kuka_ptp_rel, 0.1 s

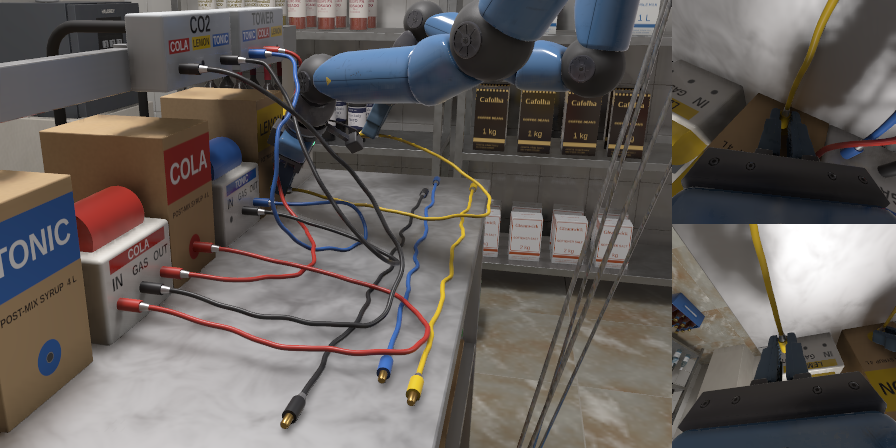R joints 24 -2 110 10 -84 -23, 483 -356 111, 43 0 -90, 1 100 0, 12. L joints -34 28 56 2 -52 36, 596 -144 49, 42 -32 -85, 3 94 -34, 14. Torso joints 753. Base. Camera 209 966 364, 24 -92 -31, -97 -25 0

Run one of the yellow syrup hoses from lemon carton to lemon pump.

R: GRIP(0.0)
L: GRIP(26.9)
